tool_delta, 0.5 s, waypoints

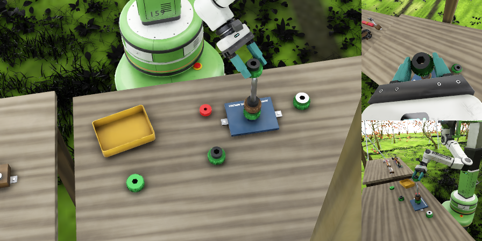R 137 1251 1020, 55 58 -61, -74 0 -67, 55. Base. Camera 1522, -5 83 56, 100 6 0

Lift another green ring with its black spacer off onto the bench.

R404635498485501512492 B500500500
